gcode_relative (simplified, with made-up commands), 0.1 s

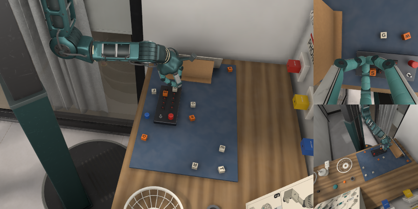R 392 -149 76, 27 -13 -95, -89 -40 -20, 0, tips 0 -8 151, 6 4 151, -6 4 151. Base. Camera -123 -846 932, 34 57 -75, 85 -53 -1

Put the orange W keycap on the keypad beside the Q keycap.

G91 G1 X-1.5 Y-11.9 Z1.6 A-5.3 B-3.2 C3.6 S28.4
M100 (thumb) 0.0 -1.0 0.3
M100 (index) 1.4 0.5 0.1
M100 (middle) -1.2 0.6 0.3
